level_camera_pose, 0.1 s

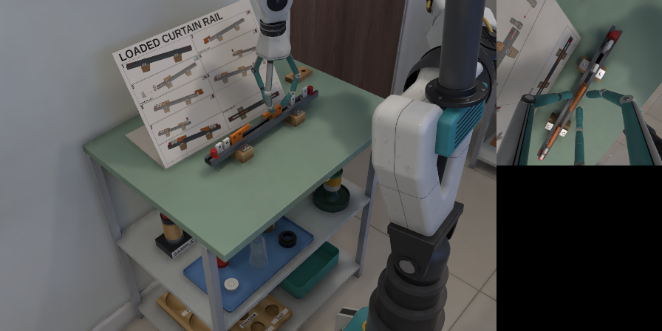R 33 776 1120, 0 100 0, 71 0 -70, 32, tips 0 -22 199, 20 11 199, -19 12 199. Camera 864, -3 66 75, 100 4 0
R508694530500600500571500430032t500500500i500500500m500500500

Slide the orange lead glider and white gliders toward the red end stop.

R509699530499600500572501430024t500505500i497498500m503497500
